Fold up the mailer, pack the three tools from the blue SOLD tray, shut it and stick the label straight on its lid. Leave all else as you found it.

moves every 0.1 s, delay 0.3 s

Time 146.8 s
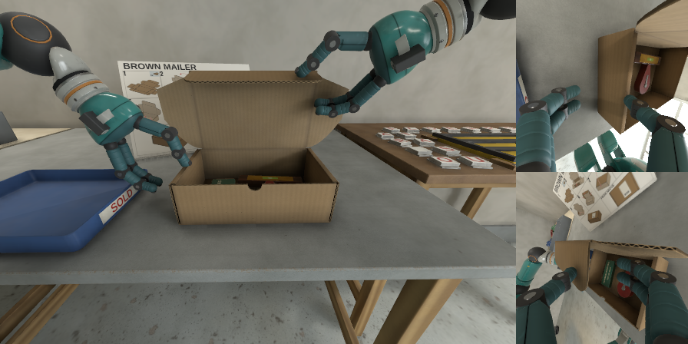C526 R531501338420551533560573532056t500455645i512528647m488528647e624479262 L457538327557582503582443500062t500541646i512461647m488461647e380480267 E500526

R538514512475499480500t500507500i500495500m500495500 Lt500478497
R531520519476500479500t500505501m500496501
R523525531481501479500t500504501
R511528542487501481500t500504501
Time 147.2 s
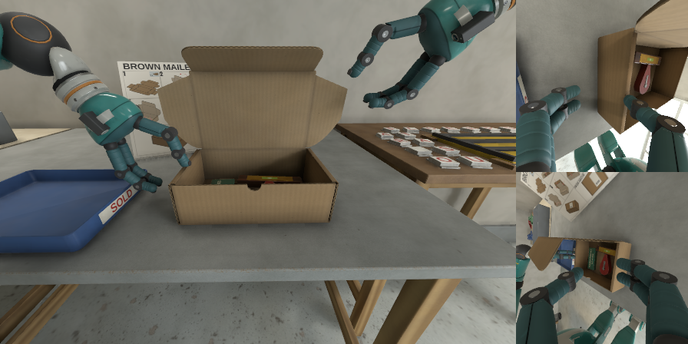C526 R551503340434573515575565514045t500466645i512527646m488528646e622471266 L457538327557582503582443500062t500540646i512461647m488461647e380480267 E500526

R499530548494501485500t500505500m500499500
R485533540499500490500t500504499i500498500m500496499
R472537523501500494500t500513496i500490498m500489497
R470535504t500504499i500498500m500497499
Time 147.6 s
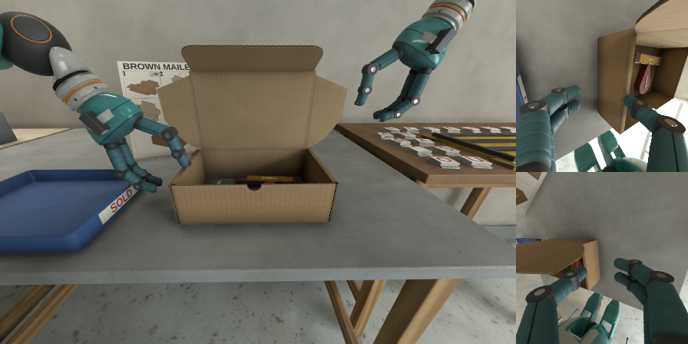C526 R557514355454589499589546501037t500471646i512525646m488525647e602470284 L457538327557582503582443499062t500540646i512461647m488461647e380480267 E500526

R479525488t500499501i500502501m500503501 Lt500479497
R489512478
R493505473
R491502473
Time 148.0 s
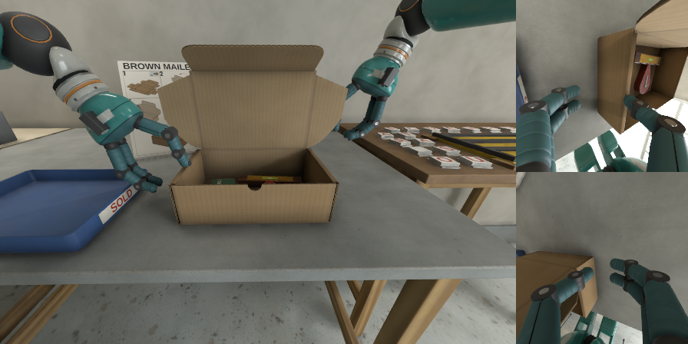C526 R547527357459591499591542502026t500478644i512521646m488520645e594475288 L457538327557582503582443499062t500540646i512461647m488461647e380480267 E500526

R486502474
R479502477499500498500
R474502483500500494500t500497501 Lt500480497
R477506490500499493500
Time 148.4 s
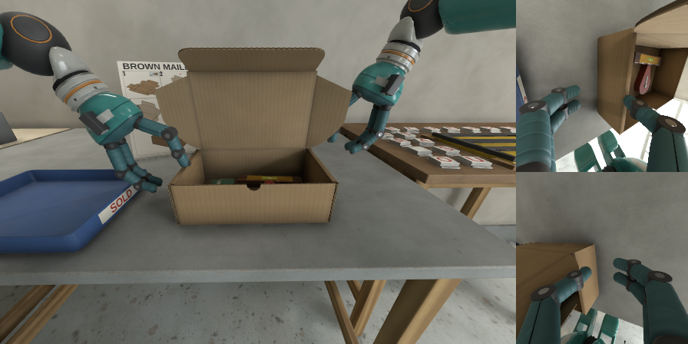C526 R544528346459591500591541501031t500476645i512524647m488524647e604476282 L457538327557582503582443499061t500539645i512461647m488461647e380480267 E500526

R485515496500499494500t500497500 Lt500481498
R493520499t500498500
R499522500
R502518501
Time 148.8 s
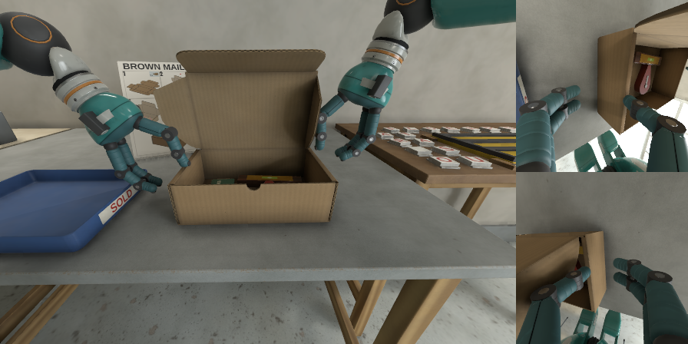C526 R536531340466594500594534502033t500474646i512524647m488524647e602476283 L457538327557582503582443499062t500540645i512461647m488461647e380480267 E500526

Lt500480498
R501516500498500497500
Rt500503501
R501515500 Lt500480498
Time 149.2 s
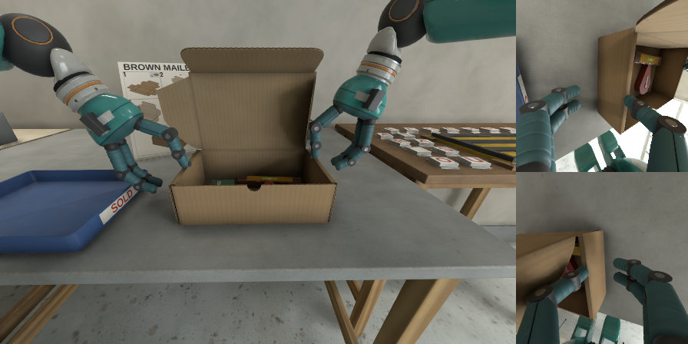C526 R535534340464593501593536502036t500471645i512524647m488524647e602478283 L457538327557582503582443500062t500540645i512461647m488461647e380481267 E500526

Rt500504501 L498510498497500507500t500494500i500505500m500505500
R502515501 L500494498496499509500t500498500
Rt500505502 L494477502497498509500t500499500i500505500m500505500
R503515500 L482462509499496506500t500497500i500501500m500501500
Rt500506502 L469458514501494502500t500492499i500505499m500505499
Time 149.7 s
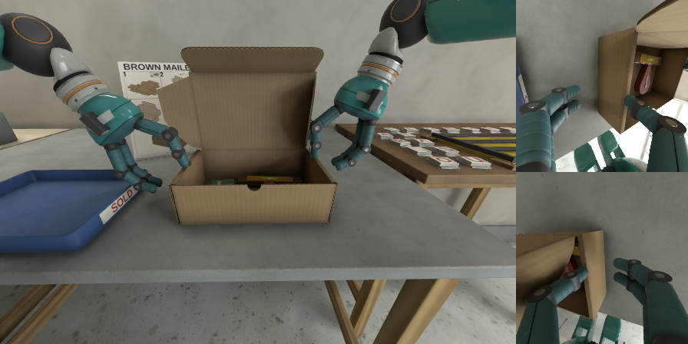C526 R536533340464593501593536502036t500471645i512524647m488524647e603478283 L457538327555583502583445501061t500541645i512463647m488463647e380479268 E500526

Rt500507501 L460463517502492500500t500491499i500506499m500506499
Rt500507500 L464469525502490500500t500499500i500501500m500501500
Rt500508499 L477476538500486503500t500500501m500499501
L493483550499484506500e523489526
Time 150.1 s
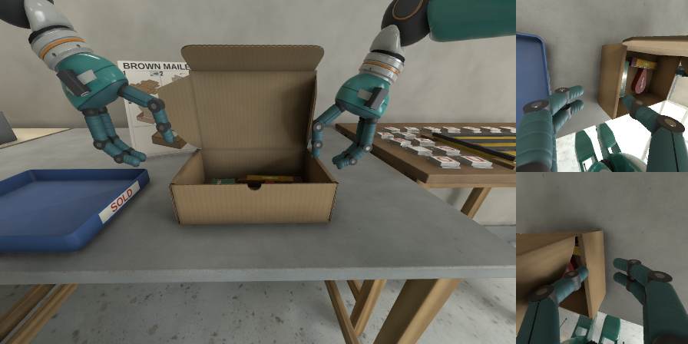C526 R536533340464593501593536502036t500471647i512524647m488524647e603478282 L447522330550586505586450507051t500535645i512467647m488467646e377470265 E500526

L506490556498482508500i500499500
Rt500507499 L517495550498484507500
L528500535498489505500
Rt500508499 L535502522500494503500
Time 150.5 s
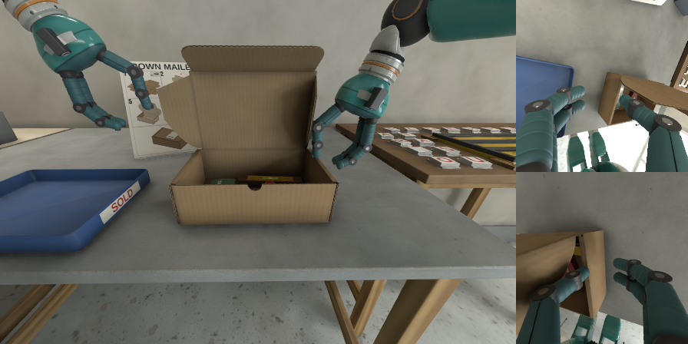C526 R536533340464593501593536502034t500473646i512524647m488524647e603478282 L439512347543589515585454525049t500534646i512468647m488467647e385465273 E500526

L539503511500497502500
L540504504
Rt500508499 L538503500
L525503493
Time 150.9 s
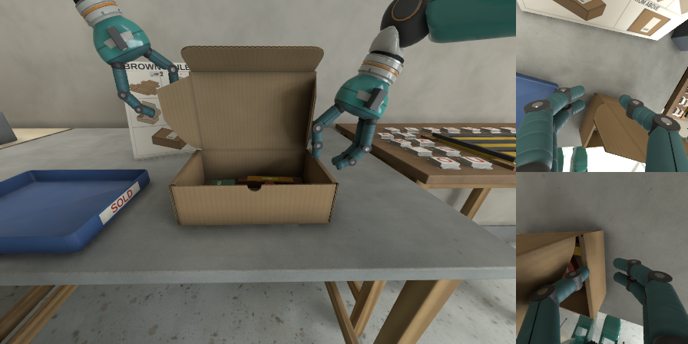C526 R536533340464593501593536502034t500473646i512524647m488524647e603478282 L451512360535592519583460538049t500533646i512468647m488467647e398465284 E500526

L507502483
Rt500509499 L496502476498497498500
L496503473495492494500
L502504473490488491500
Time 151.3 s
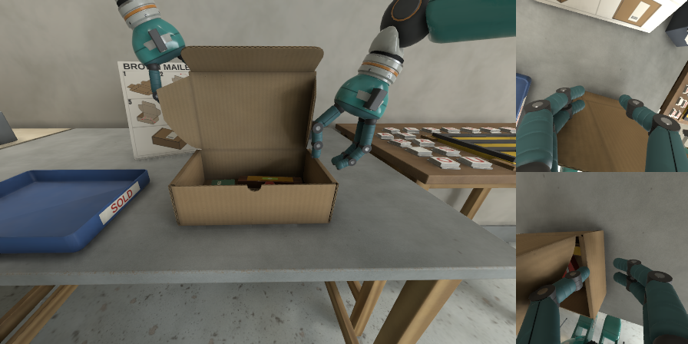C526 R535533340463593501593537502034t500473646i512524647m488524647e603478282 L463512358534592519584461538049t500533646i512468647m488467647e400464285 E500526

L510505475486484488500
R504517500498501497500 L518504480487486489500m500499499
R504518500498501500500 L525504485492492493500
R504519500498500504500 L526504486496497497500m500502499
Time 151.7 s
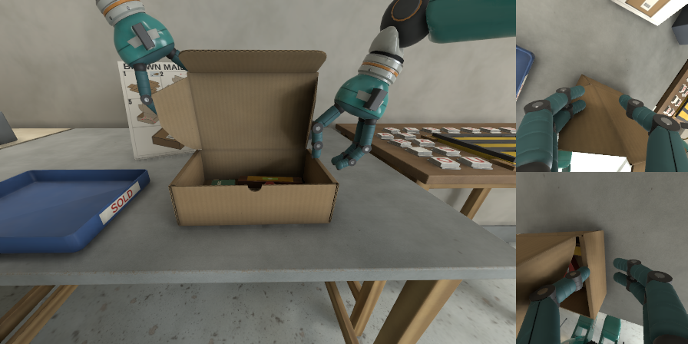C526 R536533340464593501593536503033t500474645i512524647m488524647e603478282 L463513347540590516574458553049t500533646i512468647m488467647e392466279 E500526

R505520500498500508500 L520507485498499499500
R504520499498500510500 L511509484m500503500
R503521499498500511500 L505512482
R503521499498500511500 L502514482m500504500e490501493
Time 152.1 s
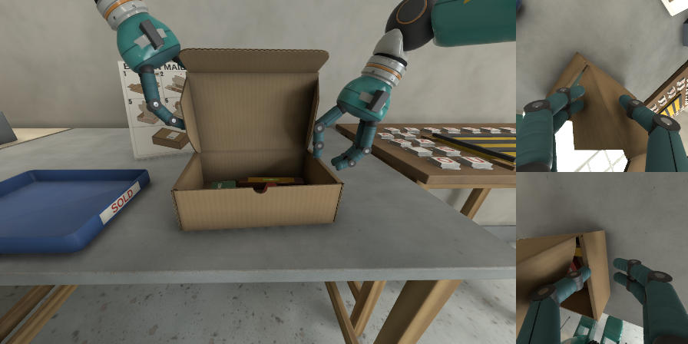C526 R536534340456590500590544502032t500475645i512524647m488524647e606481280 L472514339546588512563458565050t500534646i512468647m488466646e392468280 E500526

R502521499498500512500 L500515483
R502520499498500509500t500508499 L499513487t500496499i500502500m500502500
Lt500491498i500505499m500503499
Lt500487498i500507499m500506499
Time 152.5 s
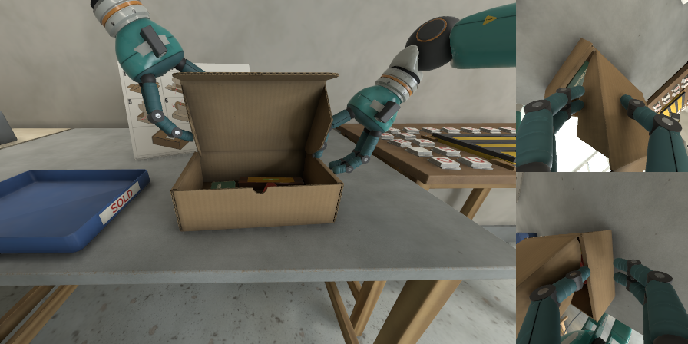C526 R536535340438579500579562503034t500474646i512524647m488524647e609487276 L473518332547587512563457565052t500536646i512468647m488466647e388468277 E500526

Lt500486498i500507499m500507499
Rt500511499 Lt500488498i500504499
Lt500493499i500501500m500505500
Rt500512498 Lt500496499i500498500m500503499
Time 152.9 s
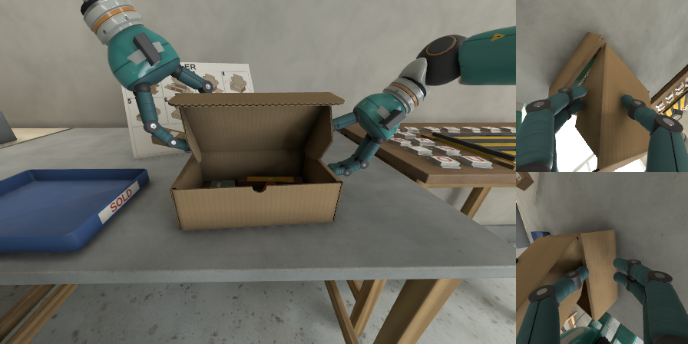C526 R536535340432573500573568502035t500472646i512524647m488524647e609489275 L473519329547587512563457565048t500534645i512472646m488466646e387468276 E500526

Lt500498500i500496501m500502500
Rt500513498 L499502497501501507500t500498500i500498501m500501500
R500516499499498497500t500513498 L498499488505503522500t500499500i500501500m500501500
R501516499499496497500t500514498 L498496484505506532500t500499500i500501499m500499500
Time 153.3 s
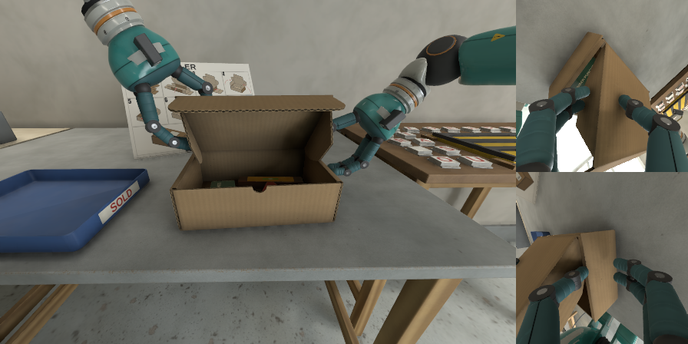C526 R536536340432573500573568502035t500472646i512524647m488524647e609489275 L473520329547587512563457565045t500533645i512474646m488467646e387468276 E500526

Rt500514497 L497495489497510531500t500500499i500499499m500498500
R501515499498499496500t500515497 L497496494486509527500t500501500i500497500m500497500
R501515499t500516497 L499495495481502526500t500503500i500491501m500494500
Rt500516496 L503493494481494526500t500506500i500487501m500492500
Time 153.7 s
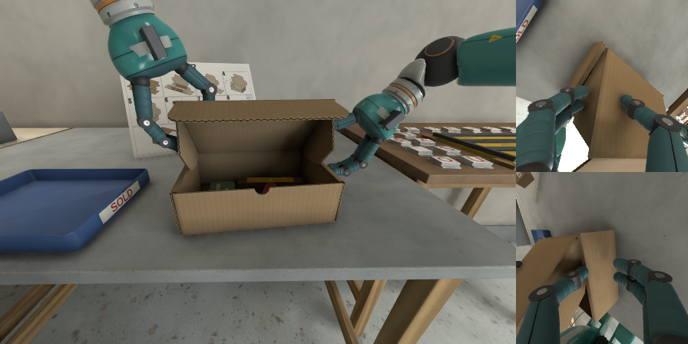C526 R536536340432573498573568505036t500471646i512524647m488524647e608489275 L472518324519597514577476559049t500536646i512474646m488466647e397460283 E500526

Rt500516496 L508493493483485523500t500505500i500488501m500494500e556487518
Rt500517496 L513495493485477518500t500503499e551482512
L518498494489470512500i500496500e542484507
L523501495495465506500e527493504
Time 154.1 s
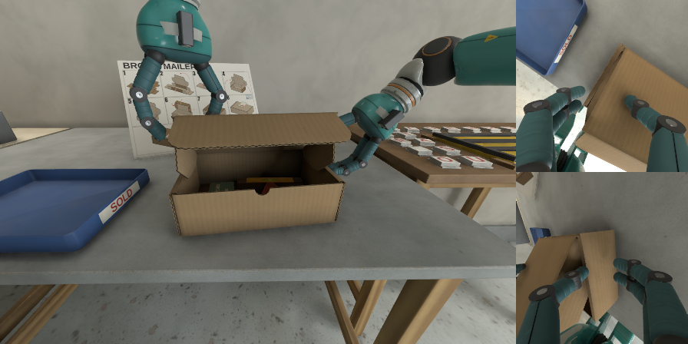C526 R536536340432573497573568505035t500472646i512524647m488524647e608489276 L471515321484598488576520561065t500544646i512464646m488460647e418455292 E500526

Rt500517496 L526503496501463502500
L528505496507463499500
L529507497514467497500
L527509498519474498500t500499501e492495498
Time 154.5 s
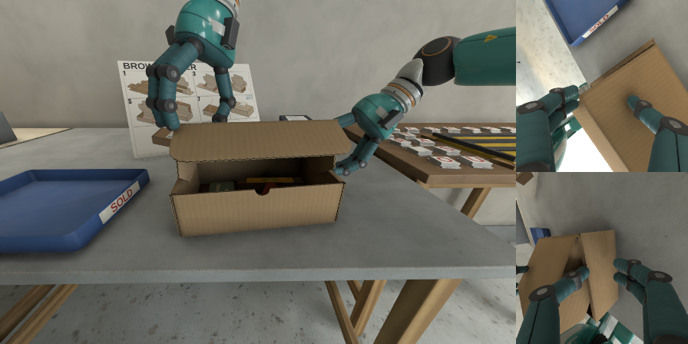C526 R535536340432573497573568505034t500473646i512524647m488524647e608489276 L479514318481593468538537585071t500546645i512458647m488458647e430451294 E500526

Rt500517496 L521511499523484499500t500498501
L515512501525492500500t500496500i500503500m500503500
L509514506525498500500t500493500i500505500m500505500
Rt500517496 L506517510521500500500
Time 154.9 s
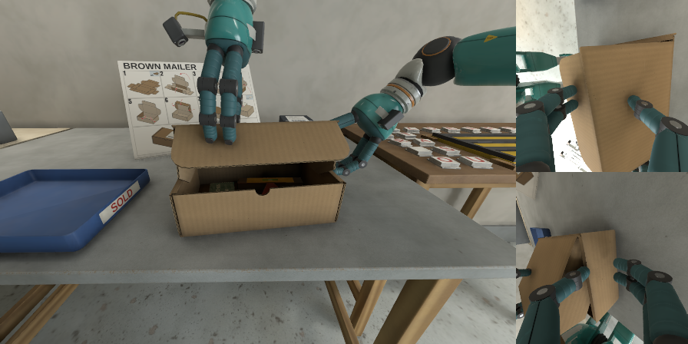C526 R535535340432573497573568505034t500474645i512524647m488524647e608489276 L490517317494599484498515599072t500546645i512457646m488457647e428448293 E500526

L503519512513500500500t500501500i500501500m500501500
L501518510504500500500m500499500
L500516503496500500500t500504500
Rt500517496 L499513498493500500500i500503500
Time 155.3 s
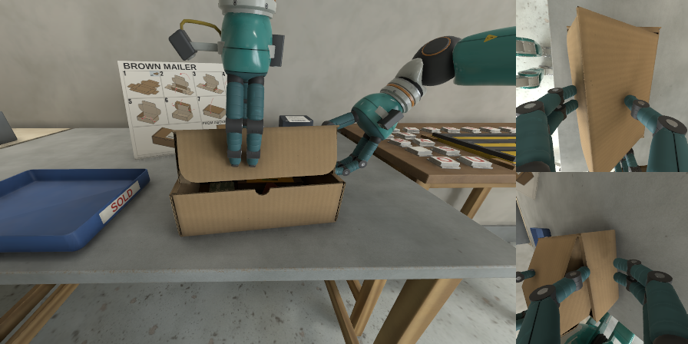C526 R535535340432573497573568505033t500474645i512524647m488524647e608489276 L494523319493598517494483598065t500540645i512457646m488458647e428446293 E500526

Lm500502500
Li500506501m500503500
L499505502
Lt500498501i500507500m500504500
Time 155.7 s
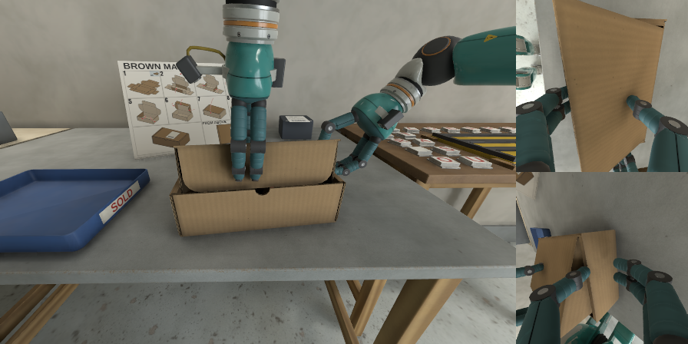C526 R535535340432573497573568505033t500474645i512524647m488524647e608489276 L494527319494599514495485599073t500545645i512454646m488455647e428449294 E500526

R503513500 L500505499497498500500i500508500
R502505500499500498500 L501506493495495500500t500497501i500509499m500505499
R503496500501499498500 L502509488492494500500m500505500
R507487499503498495500e506484500 L502511486487496500500t500493501i500508499
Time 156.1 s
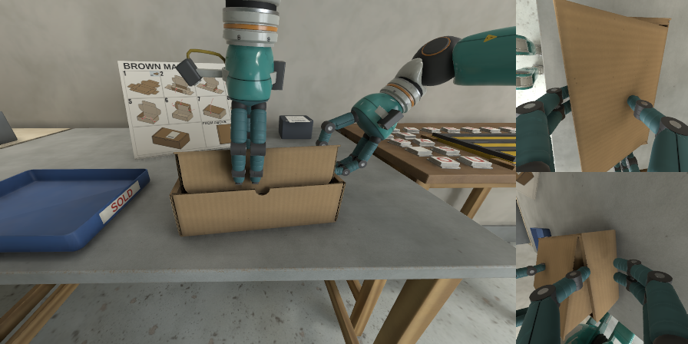C526 R535535340432573497573568505033t500474645i512524647m488524647e608489276 L494527319494599515494485599074t500546645i512454647m488456647e428449294 E500526

R514476498506495490500t500509497 L500512487483498499500m500502500
R521464495510492484500t500492502 L499513491483499498500t500491500i500499500m500499500
R525464492511491481500t500486503 L499513495486499499500i500496501m500498500
R522470494509492484500t500486503 L499512496t500494500i500495501
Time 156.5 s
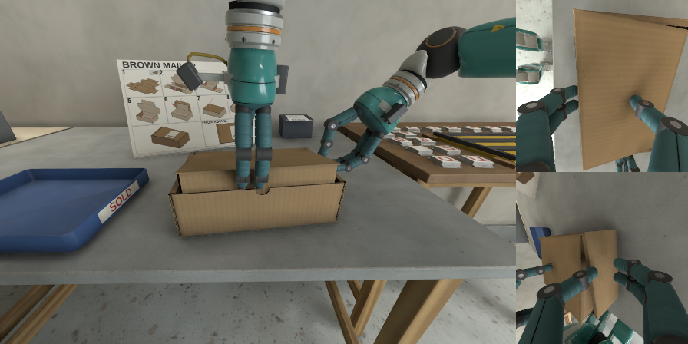C526 R537531339435576498576565508018t500489642i512524647m488524647e610483275 L495530314494600503488496599068t500547646i512462646m488460647e429452294 E500526

R514482497506494489500
R506492499 Lt500493500m500499500
L498513495494501500500
hold
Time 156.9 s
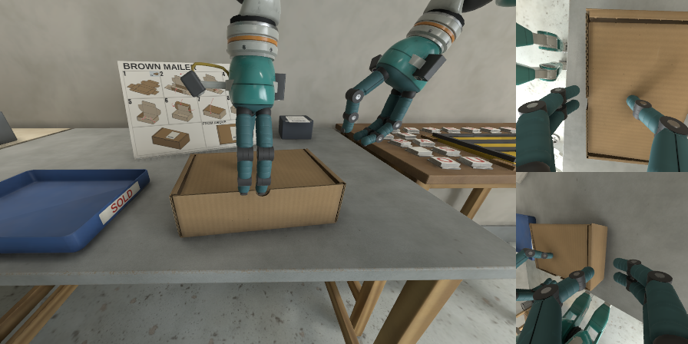C526 R546517337454589503586543526030t500477645i512524647m488524647e614471274 L496531313496600492486507599069t500545645i512459647m488459647e429455294 E500526

R500501501 L499512495t500493501
Lt500492501
hold
R500502500
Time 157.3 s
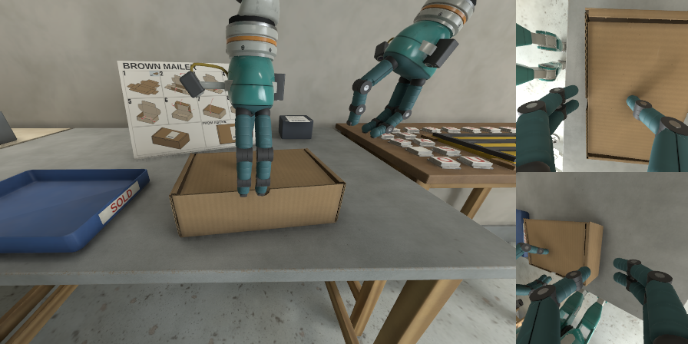C526 R547516336457590504587541528032t500475645i512524647m488524647e615471274 L496531313497600493486506599069t500545645i512458647m488458647e429455294 E500526

R499503500 Lt500491501
Lt500491502
R500501501
hold
Rt500502500i500498500m500498500 L499512495i500502499m500503500
R501500505502498498500i500497499m500497499 L499507495t500494500i500505500m500505500
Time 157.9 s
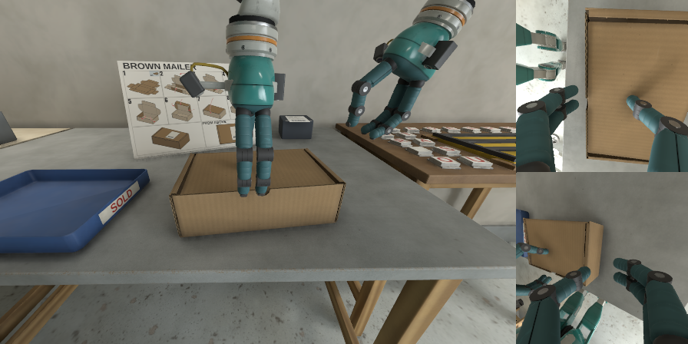C526 R547517336457590504587541528032t500475645i512524647m488524647e615471274 L496531313497600493486506599069t500544646i512458647m488458647e429455294 E500526

R502500510504495495500t500501500i500498500m500498500 L499501496t500495500
R504500515507491491500t500503499i500497499m500497499 L498490497t500496499i500505500m500505500
R505499519510489488500t500501500i500500501m500499500 L496479500t500495500i500505500m500505500
R506499523512487486500t500503500i500498500m500498500 L489475503498501498500t500495500i500505500m500505500
R507500525513486485500t500499501i500501501m500501501 L480481504500502496500t500495500i500505500m500505500
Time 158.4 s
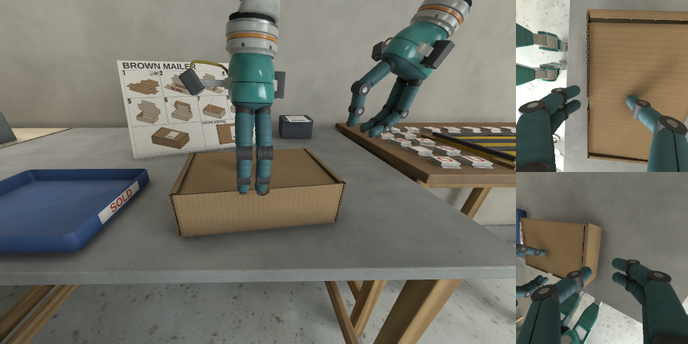C526 R548516339461592505587535534029t500476645i512522646m488522646e612470276 L495530312496599490487509599062t500542646i512462647m488462647e429454294 E500526

R506501526513485485500 L473486505501503495500t500495500i500505500m500505500
R506501526514485485500i500501500m500501500 L470489506501503495500t500495500i500505500m500505500
R506501525514485484500 L470491506502503494500t500495500i500506500m500505500
R508501525514485484500 L470491505502503494500t500495500i500506500m500505500
